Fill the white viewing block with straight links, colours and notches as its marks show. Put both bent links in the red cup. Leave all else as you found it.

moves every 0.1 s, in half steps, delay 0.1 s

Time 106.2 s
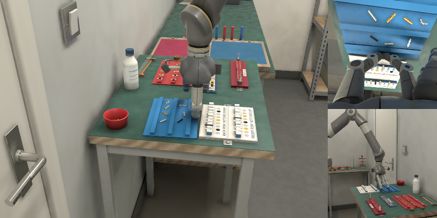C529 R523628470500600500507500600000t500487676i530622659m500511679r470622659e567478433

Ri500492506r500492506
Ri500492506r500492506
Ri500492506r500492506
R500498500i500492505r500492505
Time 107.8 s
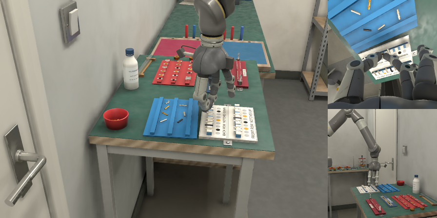C529 R532619465500600500562500579001t500487676i530601674m500511679r470600673e572469423

R522502487500536500500
R525500488502536499500
R525498488500536500500
R525500488500536500500
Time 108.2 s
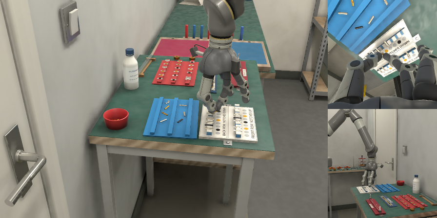C529 R538619463500600500581500558001t500487676i530600674m500511679r470600673e573468419

R523500489499536498500
R523500489499536498500
R523500489500536500500
R525502488500536500500
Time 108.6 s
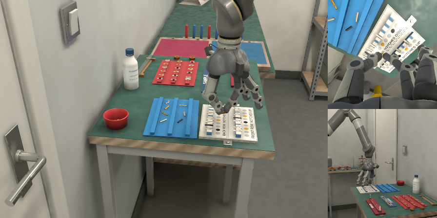C529 R543619460500600500594500533001t500487676i530600674m500511679r470600673e573467415

R525502488500536500500e506494490
R522502487500538500500e506494490
R523502489500536500500e504496486
R523504489500534500500e502498487
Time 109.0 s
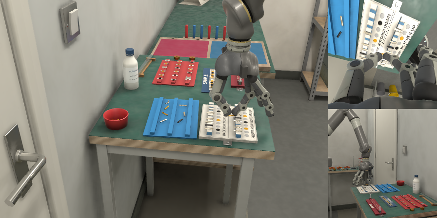C529 R548620457499600500600501505001t500487676i530600674m500511679r470600673e575466413

R521508488499530498500e499500491
R517510490501524497500e495502496
R511508496502512499500e497502499
Re498500501
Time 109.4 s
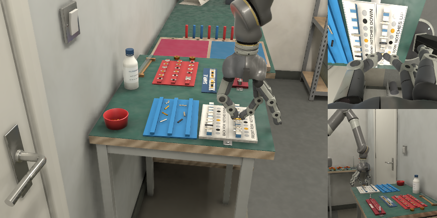C529 R553621455500600500599500485001t500487676i530600674m500511679r470600673e574466412

hold
hold
R499508494
R498516489
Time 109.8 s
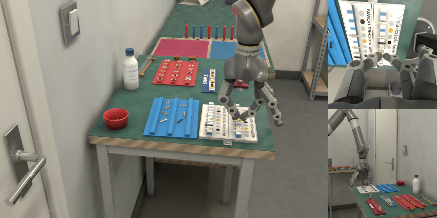C529 R553622455500600501599500484001t500487676i530600674m500511679r470600673e574466412

R499514494
R500508500
R500504500498500501500
hold
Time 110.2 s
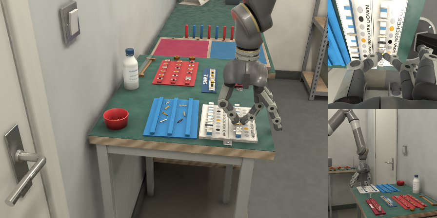C529 R553624454500600500599500484001t500487676i530600674m500511679r470600673e572467413

hold
Rt500505498
Rt500503498i500506496m500495497r500506497
Rt500499499i500515491m500500498r500517490
Rt500496500i500520486m500503500r500517489
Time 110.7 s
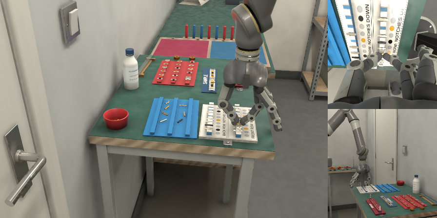C529 R553624454500600500599500484001t500487676i530603672m500511678r470604672e572467413

Ri500515489r500516489
Ri500510492m500503501r500511491
hold
Ri500505496
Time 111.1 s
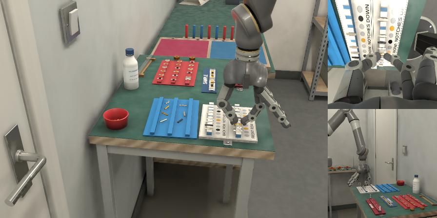C529 R553624454500600500599500484007t500484676i530621661m500514678r470623659e572467413

R500498500i500503498
R497484502
R490472506500496500500
R473476518500482500500
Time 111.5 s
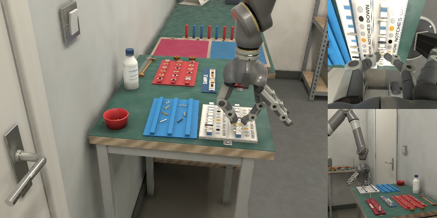C529 R552622454500600500599500485008t500484676i530624657m500514678r470625657e574466411

R456486528500470500500
R448494535500464500500
R446498534500462500500
R447500533500464500500
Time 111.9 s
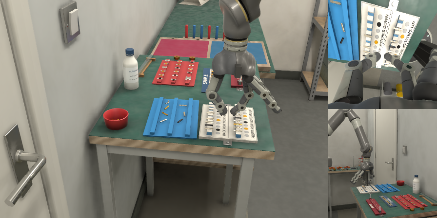C529 R543619460500600500600500508008t500484676i530625657m500514678r470625657e571469414

R447500533500464500500
R447500533501464502500
R447500533501464502500
R448500535501464502500
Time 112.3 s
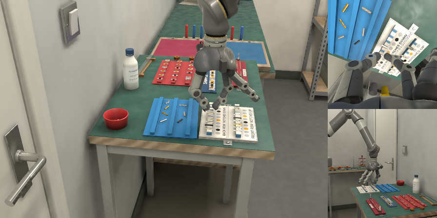C529 R531619468500600500594500535008t500484676i530625657m500514678r470625657e567473419

R447500533500464500500
R447498533500464500500
R447500533501464502500
R448500535501464502500
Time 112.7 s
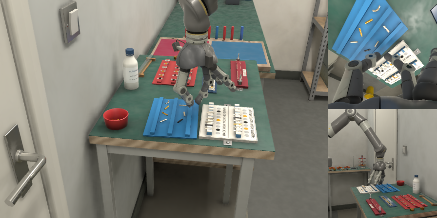C529 R519619475500600500580500560008t500484676i530625657m500514678r470625657e563479425

R450500534500464500500
R447500533500464500500
R448502530499466503500
R458508527499474503500
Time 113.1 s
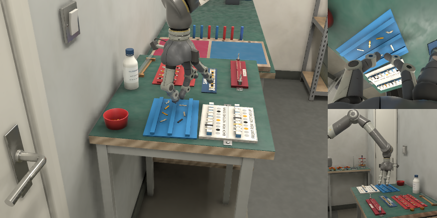C529 R508619482501600500560499580008t500484676i530625657m500514678r470625657e559485431

R470514520501482502500
R484510509501490502500
hold
hold
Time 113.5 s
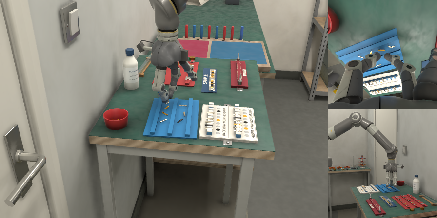C529 R502622486500600500550500587008t500484676i530625657m500514678r470625657e558489434

hold
R498512501
R498526501
R501528502
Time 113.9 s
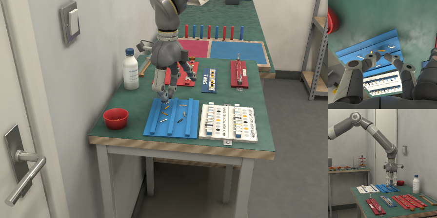C529 R502623486500600500550500586008t500484676i530625657m500514678r470625657e557490435

R501520502
R502514499
R500510500
hold
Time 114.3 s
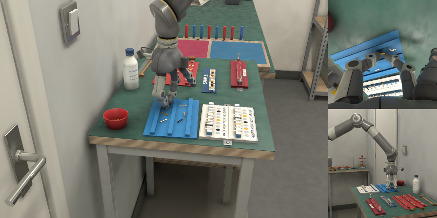C529 R502628486500600500550500586008t500484676i530625657m500514678r470625657e556493435

R500500500
hold
hold
Rt500504500m500495500
Rt500505500
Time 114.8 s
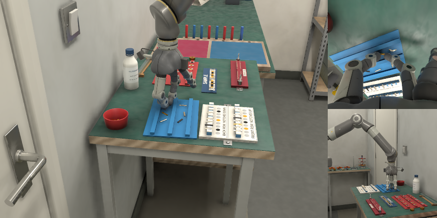C529 R502628486499600500550500586006t500484676i530625657m500514678r470625657e556493435

Rt500505500m500494500
Rt500505500m500495500
Rt500502499i500499501m500495498r500499501
Rt500505498i500493506m500492496r500493506
Rt500505497
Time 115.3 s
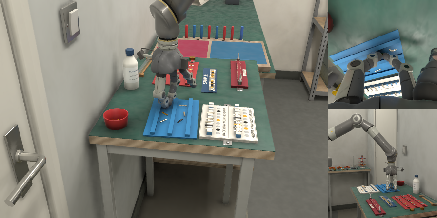C529 R502628486499600500550500586000t500487677i530624657m500510679r470624657e556492435

Ri500492506r500492506
Ri500492506r500492506
R500498500i500492506r500492506
R500484500500502500500t500505498i500492505r500492505
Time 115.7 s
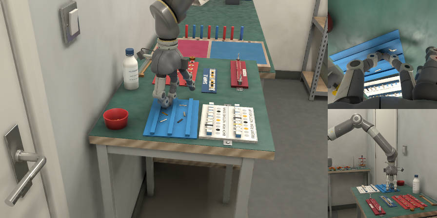C529 R502628486499600500550500586000t500487676i530614665m500511679r470614665e556492435

R502468499500506500500i500492505r500492505
R510464494500518500500i500492505r500493504
R519470489499530498500i500492504r500493504
R528480484499534498500
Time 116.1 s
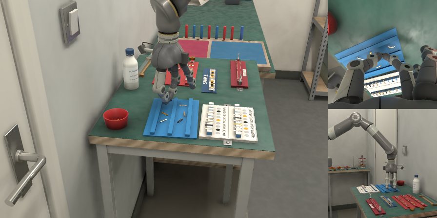C529 R504622485499600500559500581000t500487676i530605671m500511679r470605671e558488432

R533488481500536500500
R535494480500536500500
R535496480500536500500
R535498480500536500500
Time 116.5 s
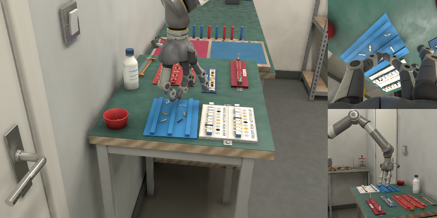C529 R511619481499600500579500562000t500487676i530600673m500511679r470601673e560483426

R536500479499534498500
R536500479499534498500
R536500479499536498500
R536500479500536500500
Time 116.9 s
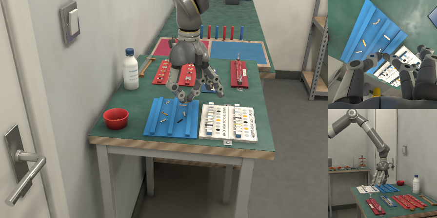C529 R519619477500600500592501538000t500487676i530600673m500511679r470601673e562479421

R535500480502536499500
R535500480501536497500
R536502479499534498500
R536502479500534500500e513486486
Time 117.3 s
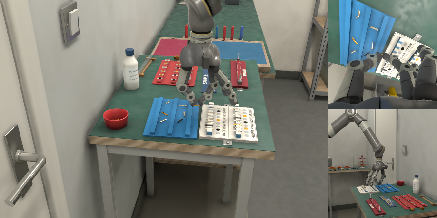C529 R526619472500600500599500511000t500487676i530600673m500511679r470601673e563476416

R535504480500534500500
R531510482500528500500
R524514486499522498500
R512508493499512498500
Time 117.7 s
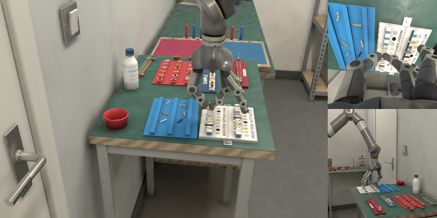C529 R534621468500600500599500488000t500487676i530600673m500511679r470601673e565475414

hold
R500500500
hold
R500502500
R500508496
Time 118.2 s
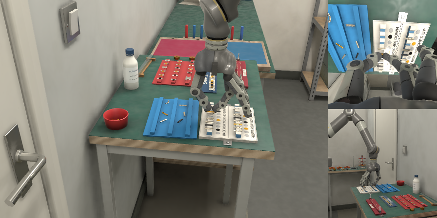C529 R535622467500600500599500485000t500487676i530600673m500511679r470601673e564475413

R499514491
R498514492
R498508497501500502500
R500504500
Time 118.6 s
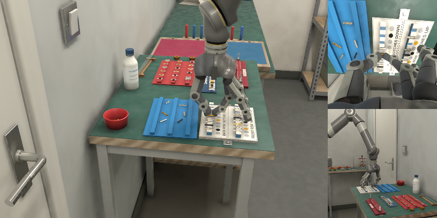C529 R534624466500600500599500485000t500487676i530600673m500511679r470601673e563476413

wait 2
R500500500
Rr500499500
Rt500503498i500507497m500495497r500505497
Rt500499499i500517490m500500498r500515490
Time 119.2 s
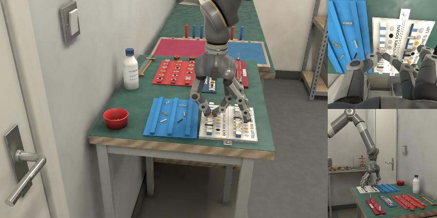C529 R534624466500600500599500485001t500487676i530601673m500511678r470601673e564476414

Rt500497500i500517489m500503500r500520487
Rt500497500i500516489m500504500r500518487
Ri500511491r500511491
hold
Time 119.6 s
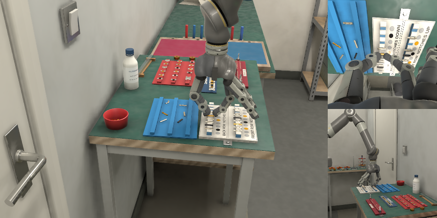C529 R534624466500600500599500485006t500484676i530621660m500514678r470622659e564476414

hold
hold
R497484502t500501500m500499500
R492472507500496500500
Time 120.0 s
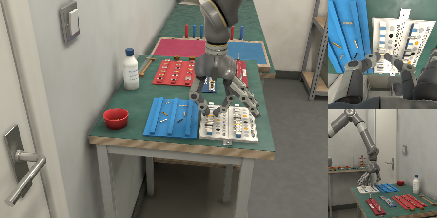C529 R534623466500600500599500484007t500483676i530624657m500514678r470624657e564476413

R482476517500482500500
R473486525499468498500
R469494530499464498500
R468498528500464500500
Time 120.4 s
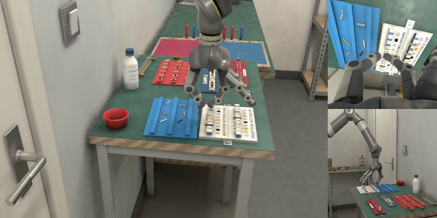C529 R529619471500600500600500505006t500484676i530624657m500513678r470624656e564476416

R469498527501464502500
R469498530501464502500
R469500530500464500500
R469502530500464500500
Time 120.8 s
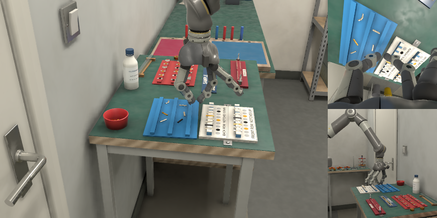C529 R522619477500600500595500532006t500484676i530624657m500513678r470624656e562479422

R468500528500464500500
R469498530500464500500
R469500530500464500500
R468500528499464503500
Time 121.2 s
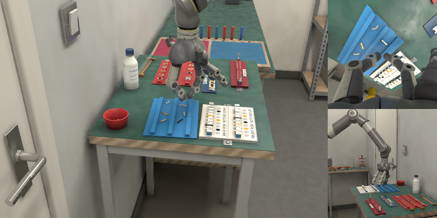C529 R515619484501600500582499557006t500484676i530624657m500513678r470624656e561483428

R468500528501464502500
R470500529500464500500
R469500527500464500500
R469502530501466502500
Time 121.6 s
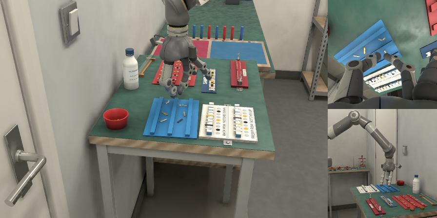C529 R508619490501600500563500578006t500484676i530624657m500513678r470624656e559487434

R472504528501472502500
R477508520500478500500
R486506513500488500500
hold
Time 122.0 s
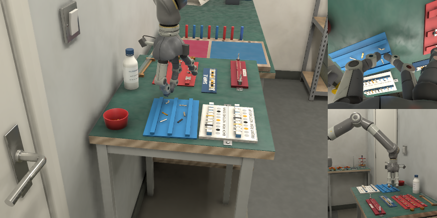C529 R503621495500600500549500587006t500484676i530624657m500513678r470624656e558491439

hold
hold
R500514500
R500528500
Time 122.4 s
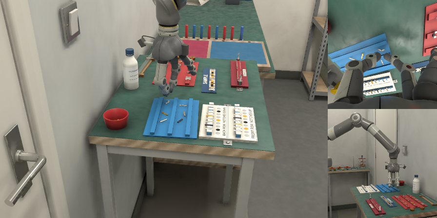C529 R503622495500600500549500587006t500484676i530624657m500513678r470624656e558492439

R500530500
R500524500
R502518499
R500510500
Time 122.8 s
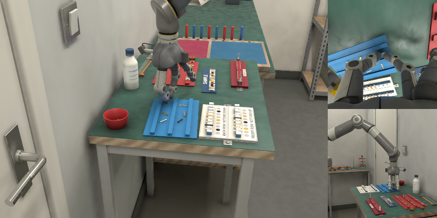C529 R503627495500600500549500587006t500484676i530624657m500513678r470624656e556495440

R500504500
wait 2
Rt500505500m500496500
hold
Rt500505500m500496500
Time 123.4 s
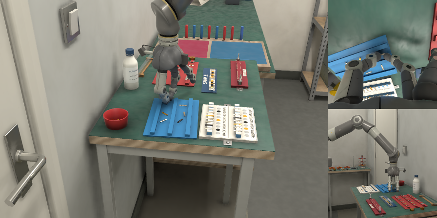C529 R503628495500600500549500587002t500486676i530624657m500512678r470624656e556495440

Rt500502500m500499500
Rt500503499i500498502m500496498r500499501
Rt500504498i500494505m500493497r500496504
Ri500493506r500494505
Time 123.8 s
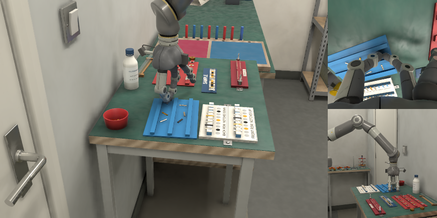C529 R503628495500600500549500587000t500488676i530623658m500511678r470624657e556495440

Ri500492506r500492506
Ri500492506r500492506
R500490500i500492506r500492506
R500472500500502500500i500492505r500493505
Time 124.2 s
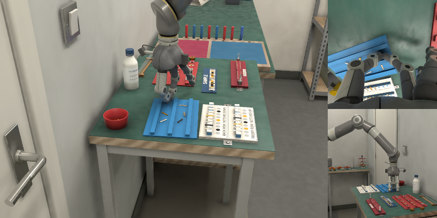C529 R503628495500600500549500587000t500488676i530614665m500511678r470615664e556495440

R487460489500512500500i500492505r500492505
R467460471500526500500i500492505r500492505
R448470454500534500500i500493504r500493504
R438484448500536500500i500494503r500494503
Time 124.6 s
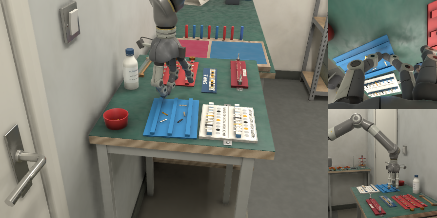C529 R498620491500600500560500580000t500488676i530604671m500511678r470606670e555493433

R437494447500536500500r500495503
R436498445500538500500
R434496446500538500500
R434496446500536500500
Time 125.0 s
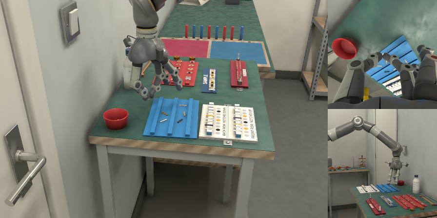C529 R484618479500600500581500559000t500488676i530600673m500511678r470601673e549499424

R436498445500536500500
R437498447501536502500
R445496453499530503500
R458496464498522501500
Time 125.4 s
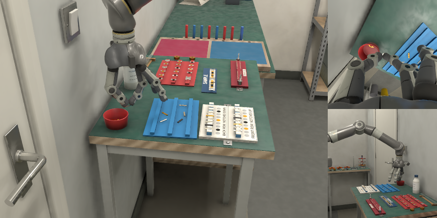C529 R470617467500600500594500535000t500488676i530600673m500511678r470600674e545508417

R474498478500512500500
hold
hold
hold
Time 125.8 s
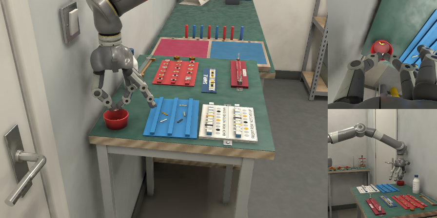C529 R465617463500600500596500527000t500488676i530600673m500511678r470600674e544510416

hold
R497516499
R497530499
R497534499
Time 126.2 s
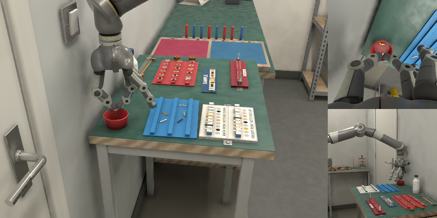C529 R465619463500600500596500528000t500488676i530600673m500511678r470600674e543512417

R497526499
R498516501
R498510501
R500506500
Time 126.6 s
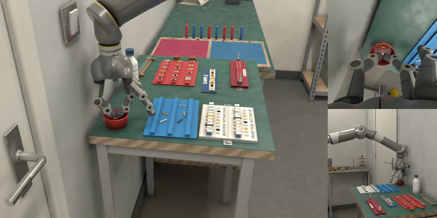C529 R464624463500600500596500528000t500488676i530600673m500511678r470600674e542515417

hold
hold
hold
Rt500502499i500507497m500495498r500506497
Rt500498499i500517490m500500499r500517490
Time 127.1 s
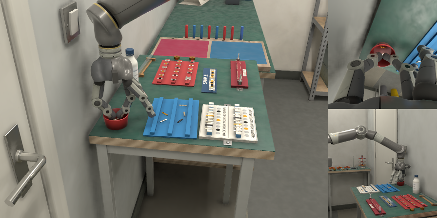C529 R464625463500600500596500528000t500488676i530602673m500511678r470601673e542515417

Rt500496500i500516489m500503500r500519487
Rt500495500i500516489m500504500r500516489
Ri500511491r500511491
Rt500498500r500506495
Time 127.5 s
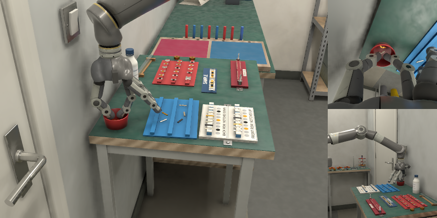C529 R464625463500600500596500528006t500484676i530621660m500514678r470622659e542515417

hold
Rr500501499
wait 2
R500484500
R503466501500496500500
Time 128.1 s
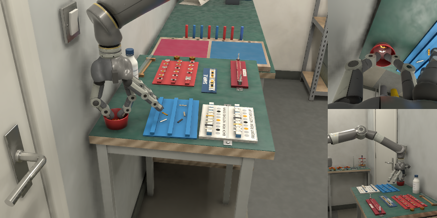C529 R464624463500600500596500528007t500483676i530624657m500514678r470624657e542515417

R514460504497482499500
R527464507497470499500
R539474512496466498500
R545486511496464498500
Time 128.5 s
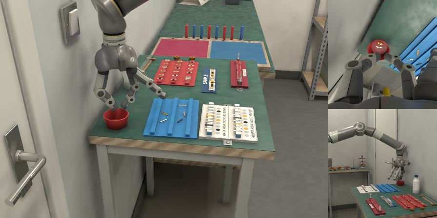C529 R470616464501600499589500546008t500483676i530624657m500514678r470624657e546506418

R549494513496464498500
R552498514496464498500e520462523
R552500514496466498500
R549500513498466497500
